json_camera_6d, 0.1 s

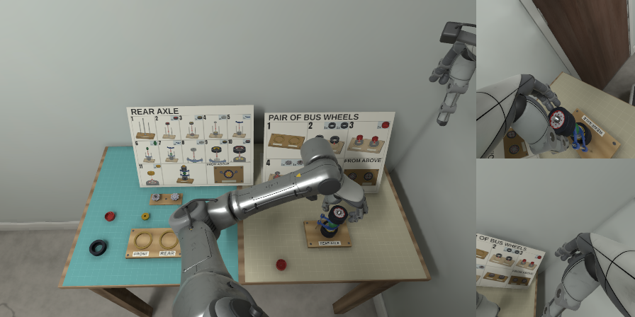R 375 -117 528, 1 60 80, 40 -73 55, 104, tips 9 -10 133, 25 112 135, 7 113 135, -11 113 131. L 293 157 821, 1 60 80, -95 -23 18, 56, tips 13 -14 134, 26 -86 135, 7 -86 136, -11 -46 63. Base. Camera 908, -1 -60 -80
{"right": {"position": [0.375, -0.117, 0.528], "rotation": [-0.917, -0.313, 0.247, 0.399, -0.734, 0.550], "gripper": 0.104, "thumb": [0.009, -0.010, 0.133], "index": [0.025, 0.112, 0.135], "middle": [0.007, 0.113, 0.135], "ring": [-0.011, 0.113, 0.131]}, "left": {"position": [0.293, 0.157, 0.821], "rotation": [-0.297, 0.764, -0.573, -0.955, -0.234, 0.183], "gripper": 0.056, "thumb": [0.013, -0.014, 0.134], "index": [0.026, -0.086, 0.135], "middle": [0.007, -0.086, 0.136], "ring": [-0.011, -0.046, 0.063]}, "base": [0.000, 0.000, 0.000]}

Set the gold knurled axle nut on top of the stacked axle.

{"right": {"position": [0.375, -0.117, 0.528], "rotation": [-0.917, -0.313, 0.247, 0.399, -0.733, 0.551], "gripper": 0.104, "thumb": [0.009, -0.010, 0.133], "index": [0.025, 0.112, 0.135], "middle": [0.007, 0.113, 0.135], "ring": [-0.011, 0.113, 0.131]}, "left": {"position": [0.293, 0.156, 0.820], "rotation": [-0.297, 0.764, -0.573, -0.955, -0.234, 0.183], "gripper": 0.058, "thumb": [0.013, -0.013, 0.134], "index": [0.026, -0.087, 0.135], "middle": [0.007, -0.088, 0.135], "ring": [-0.011, -0.045, 0.069]}, "base": [0.000, 0.000, 0.000]}
